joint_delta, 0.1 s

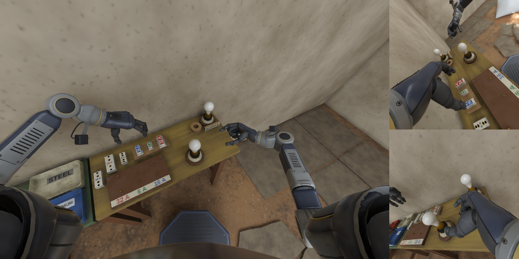R joints 67 28 -69 66 105 -70 -18, 472 -141 144, -24 92 -31, 97 25 0, 40, tips 15 9 124, 15 84 125, 6 44 74, -10 41 65, -21 39 60. L joints 79 70 -89 103 98 -69 -49, 415 246 231, 0 0 -100, -38 93 0, 85, tips 15 3 124, 24 -96 125, 6 -97 126, -10 -40 66, -21 -39 60. Torso joints 688. Base. Head 0 55. Camera 105 0 737, 56 0 -83, 0 -100 0

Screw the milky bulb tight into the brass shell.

R499501501500501499502501t501500500i501500500m500500500r500500500l500500500 L557514501512493513538501t501501500i500500500m499500500r500500500l500500500 T499 B500500500 E501500
